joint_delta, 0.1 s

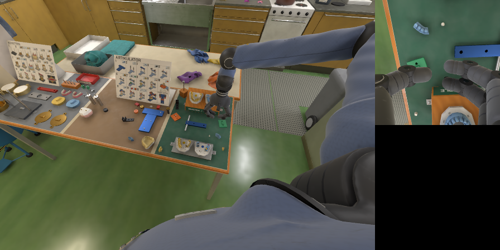R joints 95 62 -113 116 -71 -6 91, 630 -398 103, 0 2 -100, 63 78 2, 17, tips 0 -20 159, 15 19 160, -15 19 160. Torso joints 804. Base. Head -20 52. Camera 126 -34 793, 58 -21 -79, -34 -94 0

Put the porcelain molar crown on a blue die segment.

R539533478456490531500501t500499500i500500500m500500499 T479 B500500500
